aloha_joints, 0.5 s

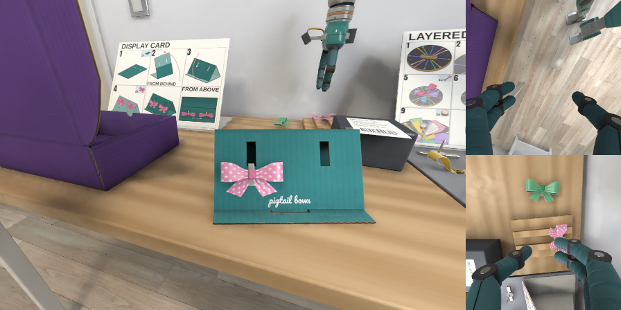R joints 115 83 -96 61 -72 83 -136, 583 -510 135, 3 -1 -100, 73 -68 3, 33, tips 0 -26 145, 12 24 147, -12 24 147. L joints 111 88 -74 135 -80 82 -127, 386 222 137, 7 -3 -100, -94 33 -7, 85, tips 0 52 145, 12 -50 146, -12 -50 147. Torso joints 393. Base. Head -24 25. Camera 181 -37 171, 83 -37 -43, -41 -91 0
[1.939, 1.544, -1.296, 2.359, -1.395, 1.433, -2.221, 0.68, 0.000, 0.052, 0.145, 0.012, -0.050, 0.146, -0.012, -0.050, 0.147, 2.008, 1.445, -1.678, 1.057, -1.257, 1.455, -2.374, 0.26, 0.000, -0.026, 0.145, 0.012, 0.024, 0.147, -0.012, 0.024, 0.147, 0.393, 0.000, 0.000, 0.000, -0.421, 0.440]

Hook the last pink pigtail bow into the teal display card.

[1.939, 1.545, -1.296, 2.360, -1.395, 1.433, -2.221, 0.68, 0.000, 0.052, 0.145, 0.012, -0.051, 0.146, -0.012, -0.050, 0.147, 1.820, 1.287, -1.648, 0.695, -1.192, 1.369, -2.642, 0.26, 0.000, -0.025, 0.145, 0.012, 0.025, 0.147, -0.012, 0.025, 0.147, 0.393, 0.000, 0.000, 0.000, -0.421, 0.440]
